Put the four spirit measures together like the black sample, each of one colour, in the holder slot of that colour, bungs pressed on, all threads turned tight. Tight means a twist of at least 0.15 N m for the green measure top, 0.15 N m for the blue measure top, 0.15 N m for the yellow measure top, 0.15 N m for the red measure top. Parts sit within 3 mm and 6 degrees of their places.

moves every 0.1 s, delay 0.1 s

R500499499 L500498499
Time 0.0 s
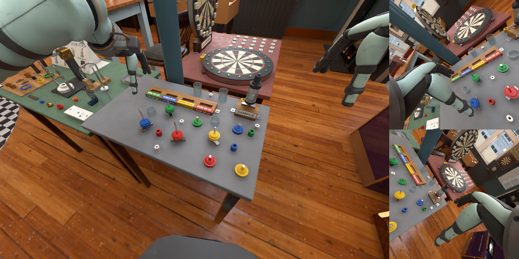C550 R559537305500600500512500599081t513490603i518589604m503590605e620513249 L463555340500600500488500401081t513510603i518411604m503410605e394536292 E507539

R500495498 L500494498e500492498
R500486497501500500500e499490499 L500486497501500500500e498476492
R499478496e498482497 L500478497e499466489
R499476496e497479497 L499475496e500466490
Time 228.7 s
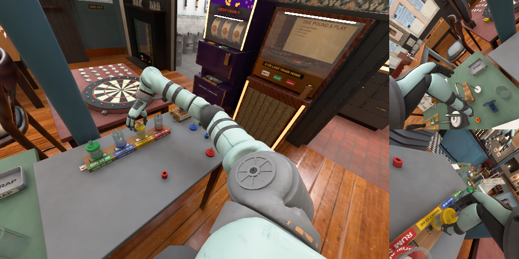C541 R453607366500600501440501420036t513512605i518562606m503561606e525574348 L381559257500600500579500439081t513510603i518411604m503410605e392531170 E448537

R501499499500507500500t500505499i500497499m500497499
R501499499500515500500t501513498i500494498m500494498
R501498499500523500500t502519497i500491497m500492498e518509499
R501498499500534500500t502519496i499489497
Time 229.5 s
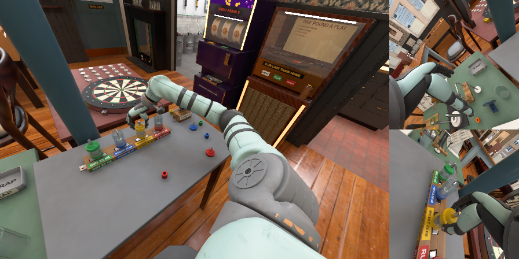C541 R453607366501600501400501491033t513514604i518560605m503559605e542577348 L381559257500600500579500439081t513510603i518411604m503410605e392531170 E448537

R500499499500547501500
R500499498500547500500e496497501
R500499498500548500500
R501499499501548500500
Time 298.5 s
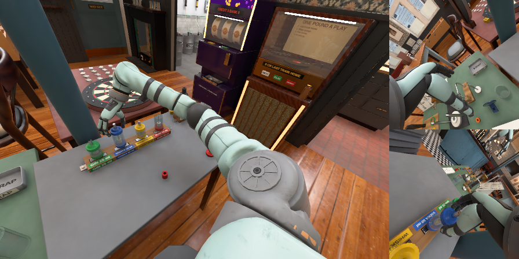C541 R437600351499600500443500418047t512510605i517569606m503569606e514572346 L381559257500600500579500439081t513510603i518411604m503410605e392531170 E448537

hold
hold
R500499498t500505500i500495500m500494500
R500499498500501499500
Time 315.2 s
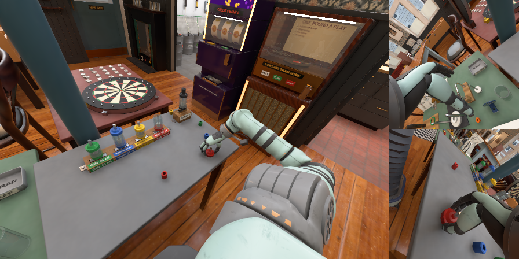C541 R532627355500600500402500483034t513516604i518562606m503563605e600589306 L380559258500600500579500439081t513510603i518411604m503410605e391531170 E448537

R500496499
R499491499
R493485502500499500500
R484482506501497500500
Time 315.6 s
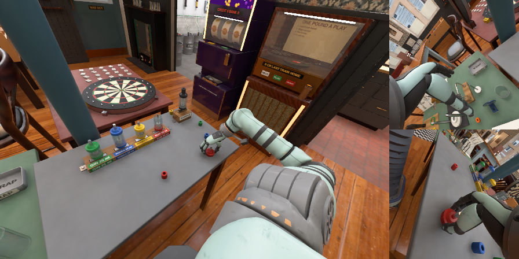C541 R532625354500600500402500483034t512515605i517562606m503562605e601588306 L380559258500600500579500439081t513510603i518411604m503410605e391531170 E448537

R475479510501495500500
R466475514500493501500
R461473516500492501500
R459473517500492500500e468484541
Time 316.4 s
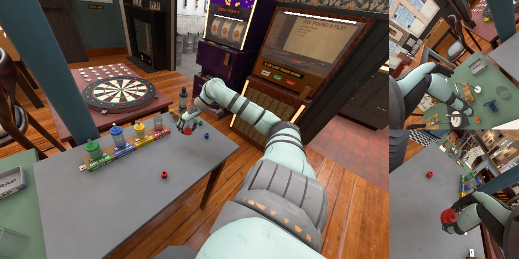C541 R502605367501600500407500463034t512515605i517562606m503562605e580574336 L380559258500600500579500439081t513510603i518411604m503410605e392531170 E448537

R457477518501492501500
R456479517501492501500
R459483515501492501500
R465488513501493501500
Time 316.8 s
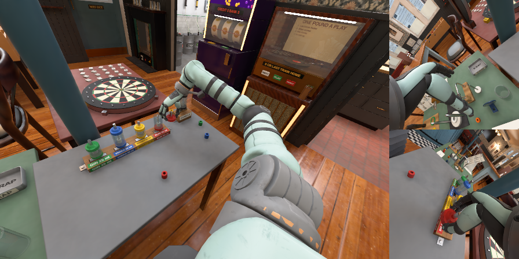C541 R483596376501600499413500451034t512515605i517562606m503562605e558569347 L380559257500600500579500439081t513510603i518411604m503410605e392531170 E448537

R473494510501494501500
R483501506
R491504502501498500500
hold
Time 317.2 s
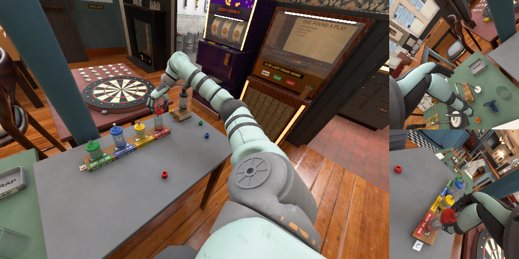C541 R472594381500600499417500444034t512515605i517562606m503562605e542568350 L381559257500600500579500439081t513510603i518411604m503410605e392531170 E448537

hold
hold
R500499498
R500501497
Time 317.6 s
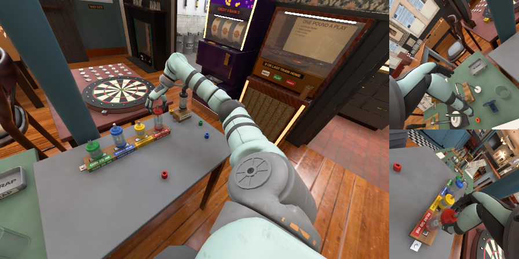C541 R471595381500600500418500443034t512515605i517562606m503562605e541569350 L381559257500600500579500439081t513510603i518411604m503410605e392531170 E448537

R500503497
R500503498
R500503499
R501504499
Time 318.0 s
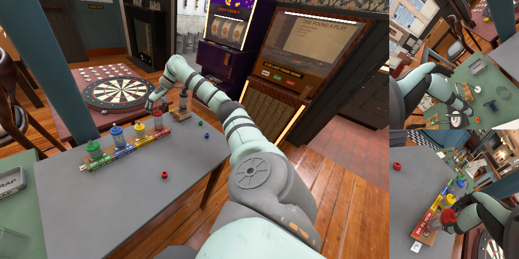C541 R470597381500600500418500443034t512515605i517562606m503562605e541570350 L381559257500600500579500439081t513510603i518411604m503410605e392531170 E448537

R501504498
R501504498
R500502499
hold
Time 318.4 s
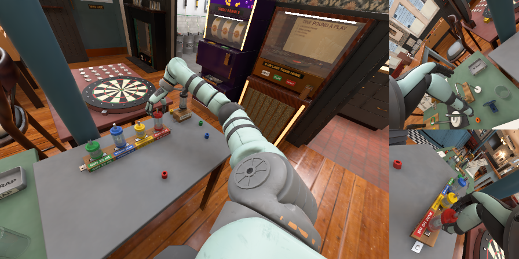C541 R470599381500600500418500443034t512515605i517562606m503562605e541571350 L381559257500600500579500439081t513510603i518411604m503410605e392531170 E448537

hold
hold
R500500499500520500500t502520495i500487497m500493498e515508496
R500500499500540500500t502521495
R501499499501546501500
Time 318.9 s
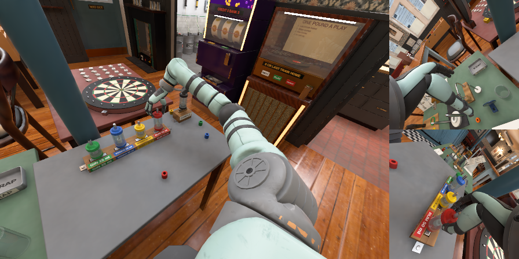C541 R470599381500600500411500454034t512515605i517561606m503562605e544572349 L380559258500600500579500439081t513510603i518411604m503410605e392531170 E448537

R501500499501547501500i500486497
R500500499500547501500
R499500499500547501500e514491498
R500500499500546501500
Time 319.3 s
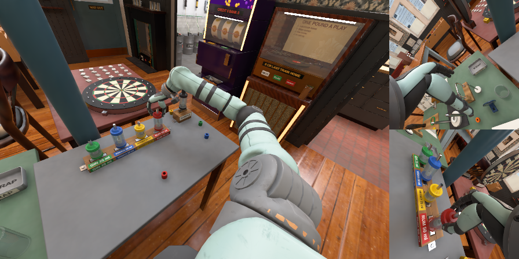C541 R470599381500600501403500523034t512516604i518561606m503562605e557570347 L380559258500600500579500439081t513510603i518411604m503410605e391531170 E448537

R500500500500546501500
R500500500500547501500
R500500499500547501500
R501500499500547501500e470504506
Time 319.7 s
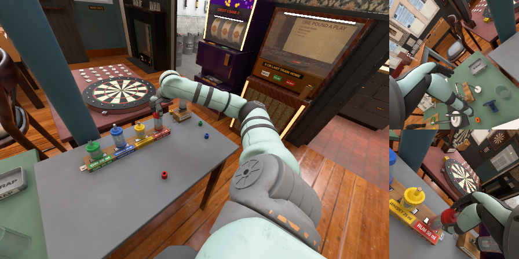C541 R469599382500600500441500581034t512516604i518561606m503562605e556566348 L380559258500600500579500439081t513510603i518411604m503410605e391531170 E448537

R501500500500547500500
R501500500500547500500
R500499500501544499500
R500499499501527499500t504521495
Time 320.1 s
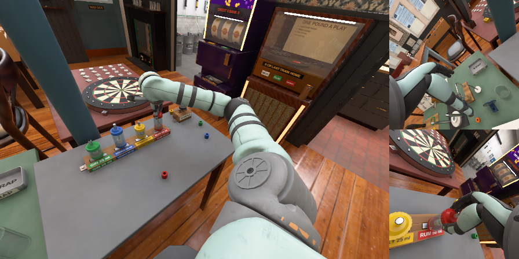C541 R470599382498600500508500600034t512516604i518561606m503562605e543566351 L380559258500600500579500439081t513510603i518411604m503410605e392531170 E448537

R501499499501509500500
hold
hold
Rt502516497i499490498m500495499
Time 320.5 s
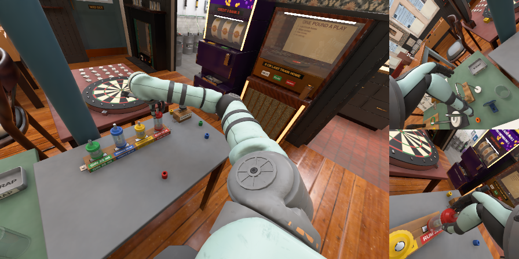C541 R470599382499600501532499595034t513516605i518561606m503562605e538564351 L380559257500600500579500439081t513510603i518411604m503410605e392531170 E448537

R500500499500498499500t500505499i500496499m500498499
R500500499500497499500t500499500i500501500m500501500
R500499499500495500500t500499500i500501500
R501499499500488500500t500498500i500502500m500502500
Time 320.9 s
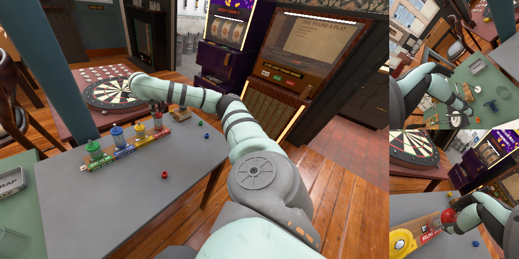C541 R470599382500600501530499596035t513515604i518562606m503562605e538564351 L380559258500600500579500439081t513510603i518411604m503410605e392531170 E448537

R501499498500479500500t500498500i500502500m500503500
R501499498500466500500t499495500i500506500m500506500
R501498498500456500500i500506500
R502498499500451500500t499497500i500504500
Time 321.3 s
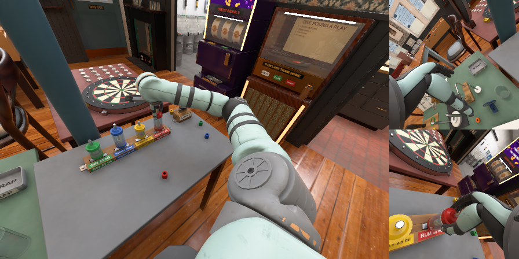C541 R470600381500600501497499600041t513512605i518566606m503566605e545567350 L381559257500600500579500439081t513510603i518411604m503410605e392531170 E448537

R502498499500450500500
R501498499500451500500e521505494
R500498499500451501500
R500498500500451501500i500499500
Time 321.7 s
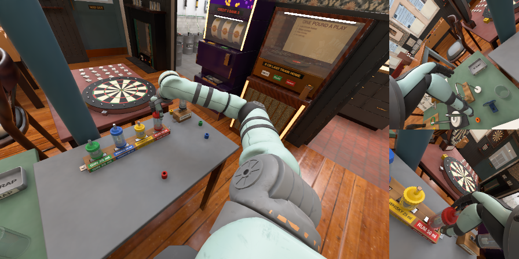C541 R470599381501600501429500571048t513509605i518570606m503569605e558568348 L380559258500600500579500439081t513510603i518411604m503410605e391531170 E448537

R501498500500451500500
R501498499500450500500e477514503
R500498499500450500500
R500498498500451500500
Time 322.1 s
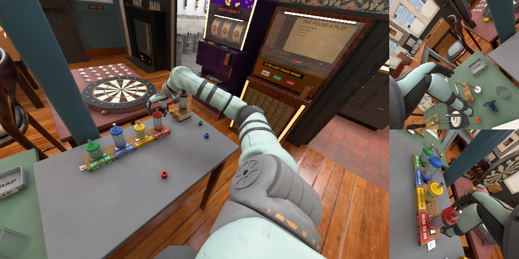C541 R470599381500600501400500503048t512509605i518569606m503569605e555572347 L380559258500600500579500439081t513510603i518411604m503410605e392531170 E448537

R500498498500454499500
R500498498500471499500
hold
hold
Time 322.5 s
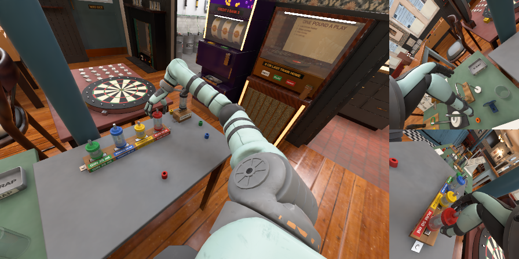C541 R470599381499600501417500444048t512509605i518569606m503569605e542572349 L380559257500600500579500439081t513510603i518411604m503410605e392531170 E448537

R501497498500500500500
hold
R500499499t500503500i500497500m500497500
Rt500505500i500495500m500495500
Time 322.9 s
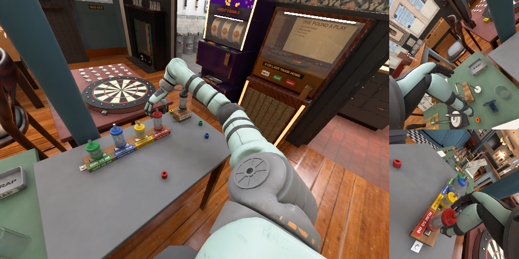C541 R470599381499600501418500443048t512509605i518569606m503569605e541571350 L380559257500600500579500439081t513510603i518411604m503410605e392531170 E448537

R499498499500501499500
R500498499t500505500i500494500m500495500
R501499499500501500500t500504500i500493500m500495500
R501499499500502500500t500499500i500498500m500495500
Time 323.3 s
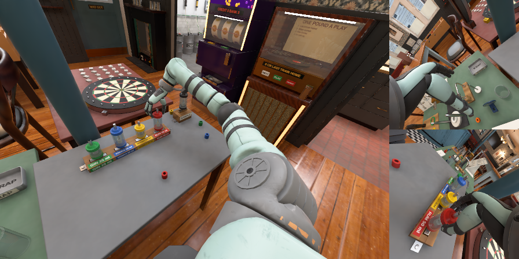C541 R470599381500600500417500444039t513513605i518564606m503564605e540571350 L381559257500600500579500439081t513510603i518411604m503410605e392531170 E448537

R500499499500503500500m500495500
R500499499500504500500t501505500i499495499m500499500
R501498499500507500500t501515498i499490498m500498499
R501498499500514500500t502522495i499486496m500496498
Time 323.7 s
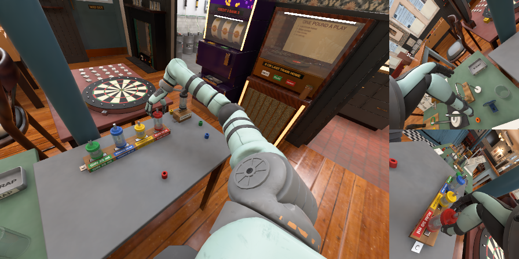C541 R470599381500600500415500447037t512512605i518562606m503560605e541572350 L380559257500600500579500439081t513510603i518411604m503410605e392531170 E448537

R501499499500523500500t502523495i500485496m501494498
R501499499500535500500i500484496m501493498
R501498499501544500500t503522495e529499495
R501498499501547501500m500493498
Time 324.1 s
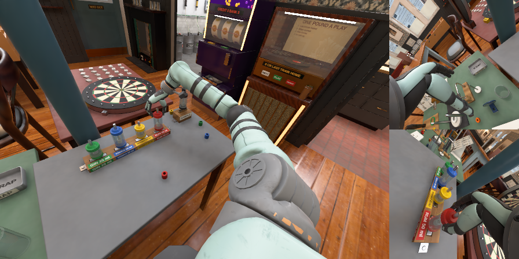C541 R470599381501600500402501481034t512515605i518561605m504561605e550572348 L381559257500600500579500439081t513510603i518411604m503410605e392531170 E448537

R500499499500548501500
R500499499500548500500
R500499498501548500500e497492502
R500499498501548501500
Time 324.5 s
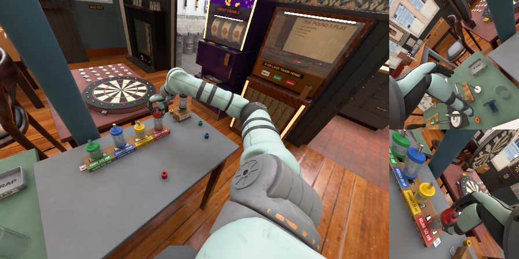C541 R470599382501600500414501551034t511514605i518560605m504561605e559567347 L380559258500600500579500439081t513510603i518411604m503410605e391531170 E448537

R500499499500549501500
R501499500500549500500
R500499499501549499500
R500499499500549499500
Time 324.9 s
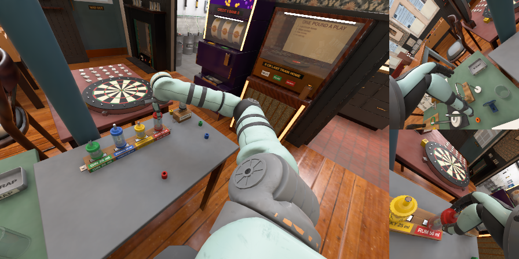C541 R470600382499600499471500596034t511515605i518560605m504561605e551566350 L380559258500600500579500439081t513510603i518411604m503410605e391531170 E448537

R500498499500545499500t505522494
R500498499501527499500
R500498498501510499500
hold
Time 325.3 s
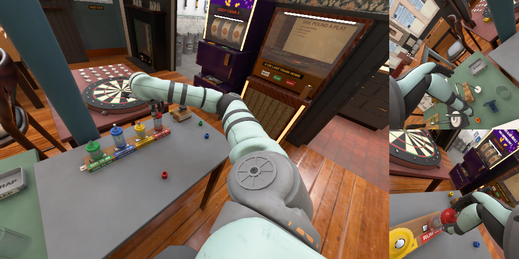C541 R470600382499600500531500595033t512515604i518561606m504561605e538563351 L380559258500600500579500439081t513510603i518411604m503410605e392531170 E448537

hold
R500498499500499500500t502517497i499488497m500495499
R500499499500498500500t501506499i500496499m500498499
R500499499500496500500t500499500i500501500m500501500
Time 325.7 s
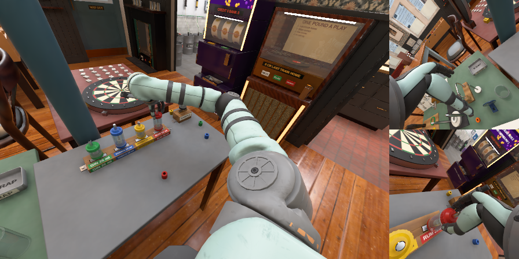C541 R470600382500600501532499595034t513515604i518561606m504561605e537563351 L380559258500600500579500439081t513510603i518411604m503410605e392531170 E448537

R501498499500494500500t500499500i500501500
R501498499500488500500t500498500i500502500m500502500
R501498499500479499500t500498500i500502500m500503500
R501499498499467500500t500495500i500507500m500506500
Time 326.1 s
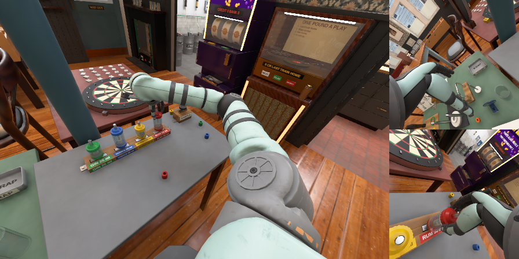C541 R470600382500600501521499598038t513512604i518563606m504562605e540564351 L380559258500600500579500439081t513510603i518411604m503410605e392531170 E448537

R501498498499456500500t499496500m500506500
R501498499500451500500t499498500
R501498499500450501500i500501500e529505493
R500498499500450501500t500501500
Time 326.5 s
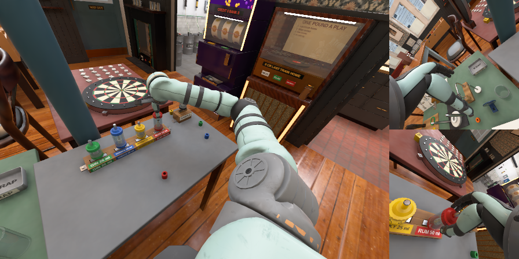C541 R470600381501600500461500592048t513509604i518569606m504568605e552566349 L380559258500600500579500439081t513510603i518411604m503410605e392531170 E448537

R500498500500451501500
R501498500499451500500e501511498
R501498499499450500500
R500498499499450501500
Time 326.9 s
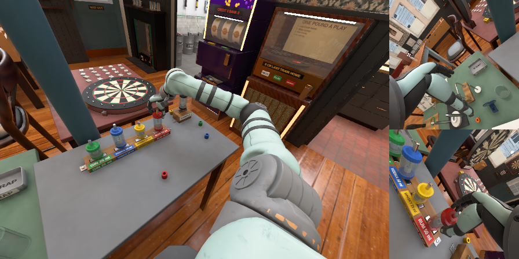C541 R470599381501600500408501540047t513509604i518569606m504569605e558568347 L380559258500600500579500439081t513510603i518411604m503410605e392531170 E448537

R500498499499451501500
R500498498500451500500
R500498498500453500500
R500498498500471500500
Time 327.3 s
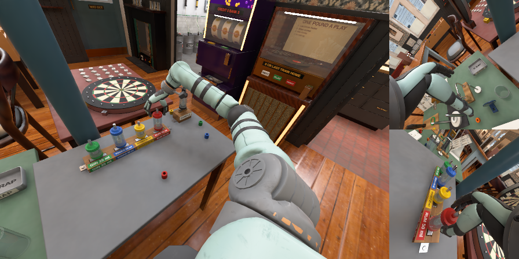C541 R470599381500600500406500465047t513510604i518569606m504569605e547572349 L380559257500600500579500439081t513510603i518411604m503410605e392531170 E448537

hold
R502498499501499499500
R502498499
Rt500503500i499497499m500498500
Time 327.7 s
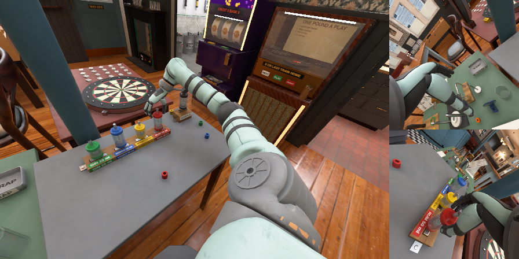C541 R470599381500600500418500443047t513510604i518569606m504569605e541571350 L381559257500600500579500439081t513510603i518411604m503410605e392531170 E448537

R501499499t500505500i499495499m500495500
R501499499500501500500t500505500i500495500
Rt500505500i500495500m500495500
R502498498500501500500t500504500i500495500m500495500
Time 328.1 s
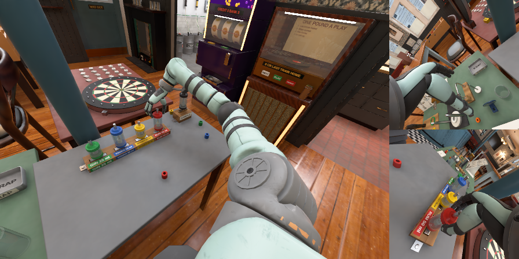C541 R470599381500600500418500443040t513513604i518565605m504565605e541571350 L380559257500600500579500439081t513510603i518411604m503410605e392531170 E448537

R502498498500502499500t500499500i500501500
R501499499500503499500i500501500m500498500
R500499499500504500500t500508499i500496500
R500498499501507501500t501517497i500490498m500497499
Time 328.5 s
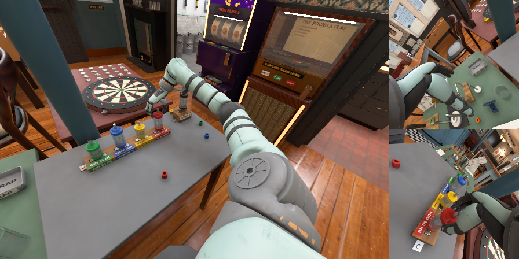C541 R470599381501600500416501446038t513513605i518565605m504562605e541571350 L381559257500600500579500439081t513510603i518411604m503410605e392531170 E448537

R500498499501514500500t502522495i499486497m500494498
R501499499500523500500m500493498
R501499499500535500500t502520495i499486497m500492498e525504495
R501498499500544500500
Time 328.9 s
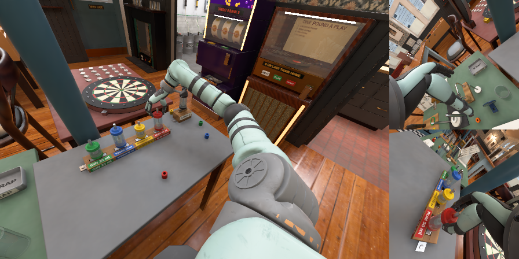C541 R470599381501600501406501466034t512516604i517562605m504562605e547571349 L381559257500600500579500439081t513510603i518411604m503410605e392531170 E448537

R501498499501547501500
R500499498501548501500
R500499498500548501500e508489500
R500498499500548501500
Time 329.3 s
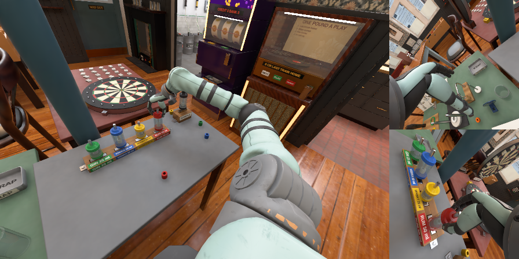C541 R470600381501600500406501534034t512516604i517562605m504562605e559567347 L380559258500600500579500439081t513510603i518411604m503410605e392531170 E448537

R500499499501549500500
R501499499501549500500
R501498499501549500500
R500499499501548500500
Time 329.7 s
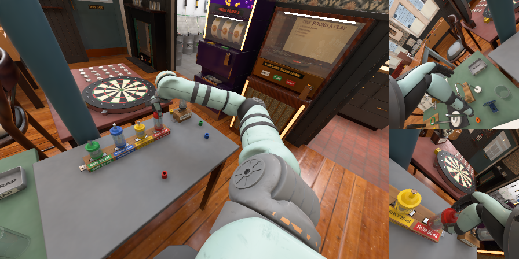C541 R470599381500600500454500589034t512516604i517562605m504562605e555564349 L380559258500600500579500439081t513510603i518411604m503410605e392531170 E448537

R500499499501548499500
R501498499500545499500
R500498500501528499500
hold
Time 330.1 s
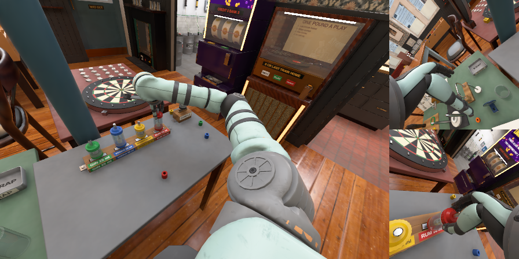C541 R470599381500600500524500597034t512516604i517562605m504562605e540563351 L380559257500600500579500439081t513510603i518411604m503410605e392531170 E448537

hold
hold
hold
Rt503516497i500490498m500494498
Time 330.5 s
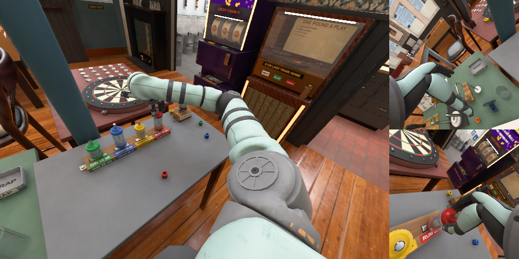C541 R470599382500600501532499595034t512516604i517562605m504561605e537562351 L381559257500600500579500439081t513510603i518411604m503410605e392531170 E448537

R501498499500498500500t501505500i500497500m500498500
R501498499500497500500t500499500i500501500m500501500
R501498499500495500500i500501500m500502500
R500498498500488500500t500499500i500502500m500502500
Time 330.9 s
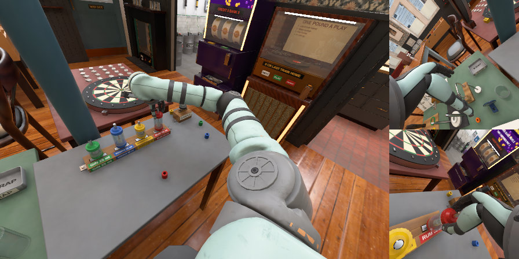C541 R470599382501600501530499595036t512514605i517563605m504562605e538562351 L381559257500600500579500439081t513510603i518411604m503410605e392531170 E448537

R500498498500479500500t500498500i500502500m500503500
R501498499499466500500t500495500i500505500m500505500
R501498499499456500500i500505500m500505500
R501498499500451500500t500497500i500503500
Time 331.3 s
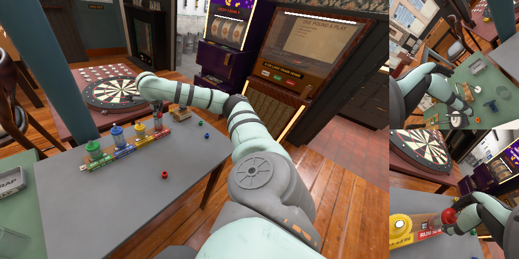C541 R470599381501600500497500600041t512512605i517566605m504565605e545564351 L381559257500600500579500439081t513510603i518411604m503410605e392531170 E448537

R501498499500450501500e529505493
R501498499500450501500
R501498500499451501500
R500498500499451500500
